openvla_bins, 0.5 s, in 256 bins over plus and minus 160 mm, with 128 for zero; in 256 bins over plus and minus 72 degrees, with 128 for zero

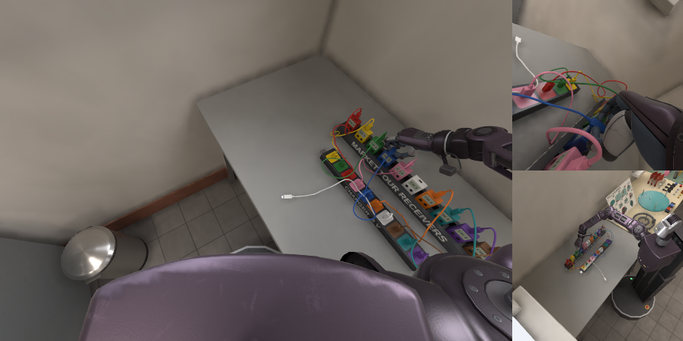R 417 -57 632, -9 35 93, -70 -69 19, 2, tips 14 28 89, 15 50 91, 5 37 57, -8 34 51, -17 33 47. Base. Head 0 63. Camera 1433, 0 -45 -89

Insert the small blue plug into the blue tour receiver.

146 120 124 134 159 139 0 128 128 128 128 127 128 128 128 127 128 129 126 127 128 125 128 128 128 128 128
